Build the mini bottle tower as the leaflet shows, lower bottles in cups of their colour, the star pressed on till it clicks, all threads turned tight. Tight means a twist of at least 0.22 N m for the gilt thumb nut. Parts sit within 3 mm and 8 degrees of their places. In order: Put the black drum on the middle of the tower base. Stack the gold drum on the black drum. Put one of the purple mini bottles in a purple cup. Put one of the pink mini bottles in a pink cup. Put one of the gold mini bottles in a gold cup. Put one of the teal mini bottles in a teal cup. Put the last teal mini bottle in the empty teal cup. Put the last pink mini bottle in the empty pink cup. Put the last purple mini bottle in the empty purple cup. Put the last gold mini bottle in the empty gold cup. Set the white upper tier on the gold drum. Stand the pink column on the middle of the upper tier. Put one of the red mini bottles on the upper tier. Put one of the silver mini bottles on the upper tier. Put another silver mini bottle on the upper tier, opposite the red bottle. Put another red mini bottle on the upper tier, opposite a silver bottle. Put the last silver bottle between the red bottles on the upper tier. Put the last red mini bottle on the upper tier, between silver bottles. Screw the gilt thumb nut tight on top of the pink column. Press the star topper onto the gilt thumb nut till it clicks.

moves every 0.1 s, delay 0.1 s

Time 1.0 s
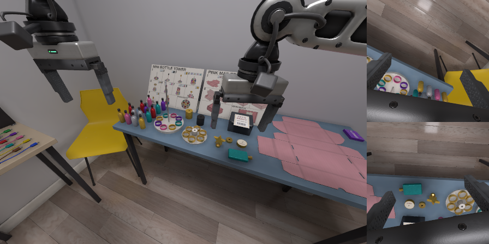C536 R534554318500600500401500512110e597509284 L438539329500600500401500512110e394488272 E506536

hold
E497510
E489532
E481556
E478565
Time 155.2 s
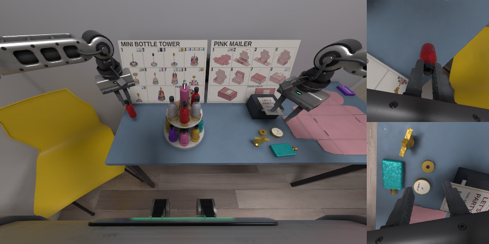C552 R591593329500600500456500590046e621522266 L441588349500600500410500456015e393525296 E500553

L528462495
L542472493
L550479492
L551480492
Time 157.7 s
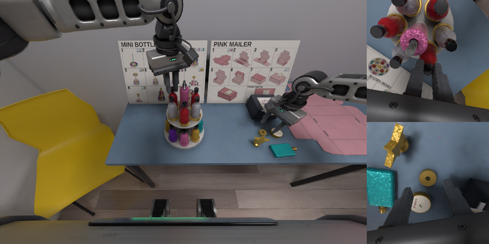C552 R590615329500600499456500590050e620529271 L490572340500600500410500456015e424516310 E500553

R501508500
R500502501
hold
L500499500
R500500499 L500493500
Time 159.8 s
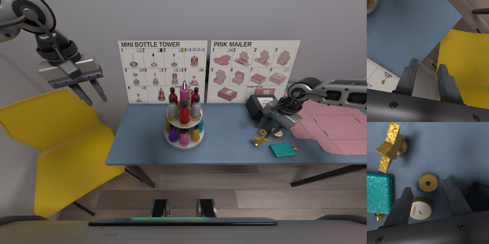C552 R590618329500600500456500590050e619530272 L429572327500600500410500456032e377523276 E500553

hold
L500500500500500500500
hold
R500501500
R500505500
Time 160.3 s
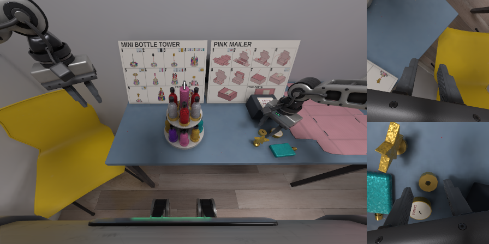C552 R590618329500600500456500590050e619530272 L427572327500600500410500456032e377523275 E500553

R500510501
R500514501e498509503 Le500500500
R500515500
R501512500
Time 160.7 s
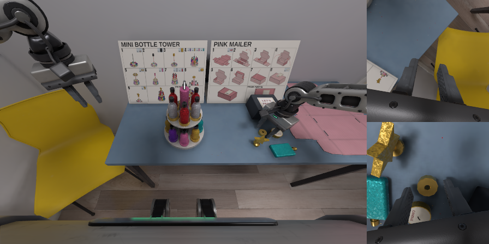C552 R590623329500600500456500590050e619532273 L427572327500600500410500456032e377523275 E500553

R500507500
hold
R500501500
R500500500500500500474
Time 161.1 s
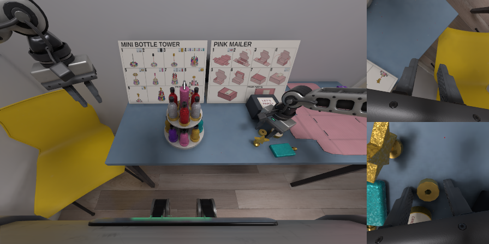C552 R590625329500600500456500590050e618534274 L427572327500600500410500456032e377523275 E500553

hold
R500500500
hold
R500499500
R500493500
R500485501500499500500
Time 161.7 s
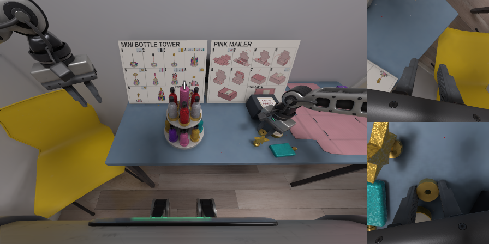C552 R590625329500600500456500590033e618534274 L427572327500600500410500456032e377523275 E500553

R500471500500495500500
R500459500500490500500
R500450500500488500500
R498447500500487500500
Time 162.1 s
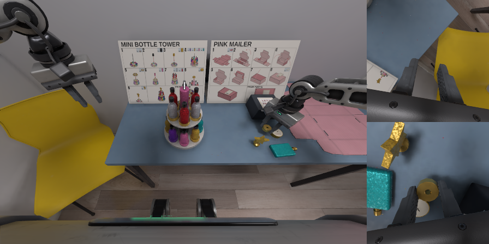C552 R591611330500600500447500585033e621529268 L427572327500600500410500456032e377523275 E500553

R493447500500488500500
R486449500499488500500e499483499
R474455501499486500500
R464461502500484500500
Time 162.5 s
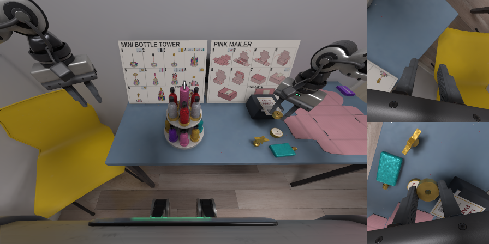C552 R586589330500600500432499574033e620523268 L427572327500600500410500456032e377523275 E500553

R456470501500482500500
R451477501500481500500
R449481502500483500500
R449481502500485500500
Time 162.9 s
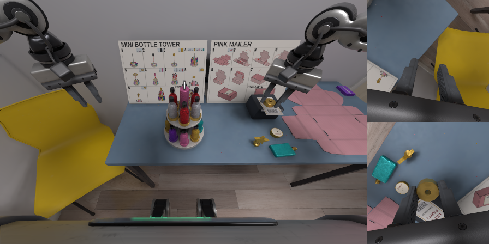C552 R567576330500600500415500553033e614517278 L427572327500600500410500456032e377523275 E500553

R449480501500486500500e473483528
R449480501500486501500e470483527
R449481502500486501500e467484526
R449481502500486500500e465486525
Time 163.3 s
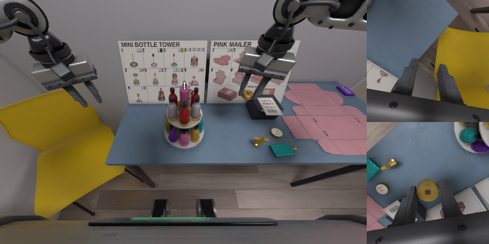C552 R545568331500600500406500534033e601510290 L427573327500600500410500456032e377523275 E500553

R449481502500486500500e462486523
R449481501500486501500e461487520
R449481501500486501500
R449480502500486500500
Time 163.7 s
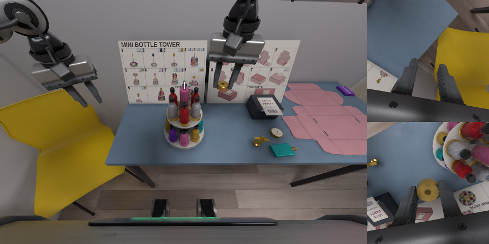C552 R526561332500600500401500516033e589506298 L427573327500600500410500456032e377523275 E500553

R451481502500486500500
R456484501500488501500
R468491500500491501500
R481498501500493500500
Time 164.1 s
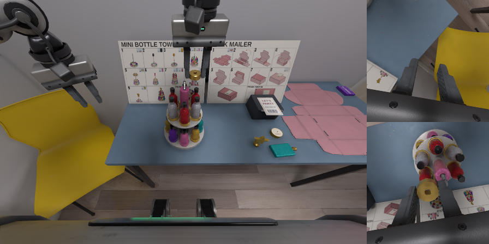C552 R505553333500600500400500496033e571502304 L427573327500600500410500456032e377523275 E500553

R492505501
R497509500
R500508500
hold
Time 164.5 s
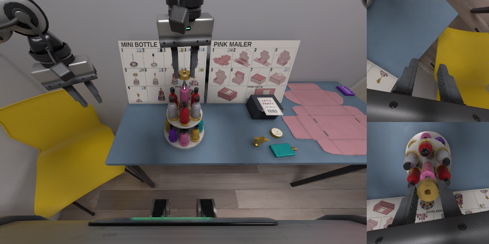C552 R500555333500600500401500490033e566504306 L427572327500600500410500456032e377523275 E500553

hold
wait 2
R500501500
R500503500
R501505500
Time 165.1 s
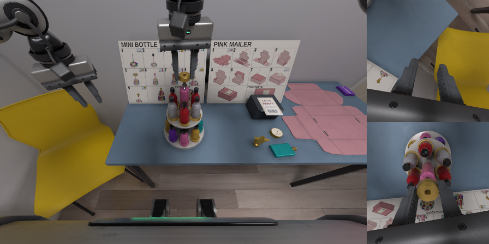C552 R500556334500600500401500490033e566504306 L427573327500600500410500456032e377523275 E500553

R501505500
R500505500
R500505500e500499500
R500505500
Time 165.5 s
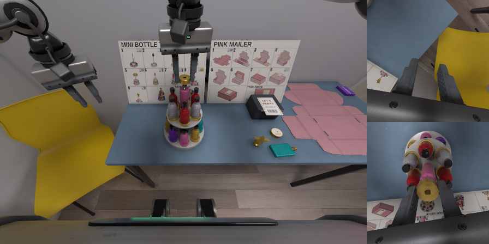C552 R500558334500600500400500490033e566505306 L427573327500600500410500456032e377523275 E500553

R500504500
R500505500
R500505500
R500505500
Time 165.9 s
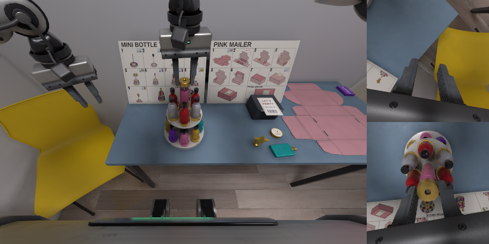C552 R500560334500600500401500490033e566505306 L427573327500600500410500456032e377523275 E500553

R500505500
R500505500
R500505500
R500505500
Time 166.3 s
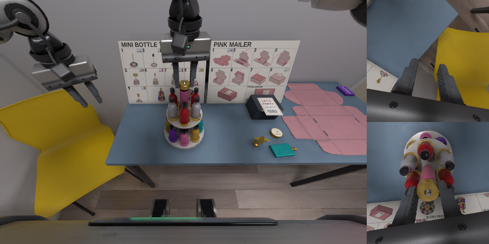C552 R500562334500600500401500490033e567506307 L427573327500600500410500456032e377523275 E500553

R500504500
hold
hold
R500502500500523500500
R500502500500546500500
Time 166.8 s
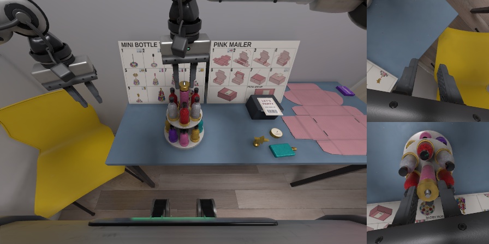C552 R500563334500600500400500493033e566506307 L427573327500600500410500456032e377523275 E500553

R500503500500556500500e498489496
R500503500500557500500
R500503500500557500500
R500503500500557499500
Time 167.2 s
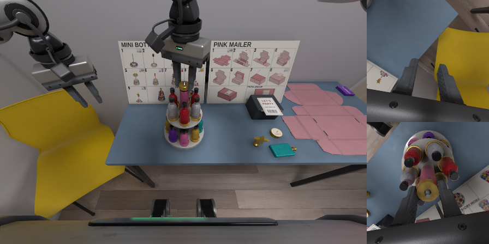C552 R500563334500600500426500568033e566502305 L427573327500600500410500456032e377523276 E500553

R500503500500557499500e495488495
R500503500500557500500
R500503500499557500500
R500503500499557499500e493487494
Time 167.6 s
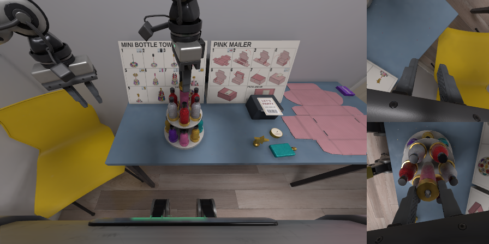C552 R500563334499600500500500600033e564497303 L427573327500600500410500456032e377523276 E500553

R500503500499557499500
R500503500499557499500
R500503500500557500500
R500503500500557500500e491486491
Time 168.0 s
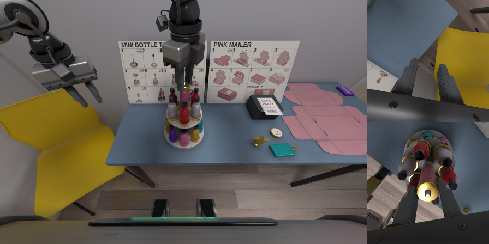C552 R500563334500600500567500574033e562493301 L427573327500600500410500456032e377523276 E500553

R500503500499557499500
R500503500499557499500
R500503500500557500500
R500503500500557499500
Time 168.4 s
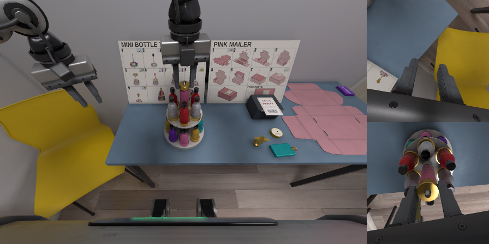C552 R500563334500600500600500490033e557485296 L427572327500600500410500456032e377523276 E500553

R500503500499557499500
R500503500500557500500e493494495
R500503500500557499500e497499499
R500503500499557499500e499501501
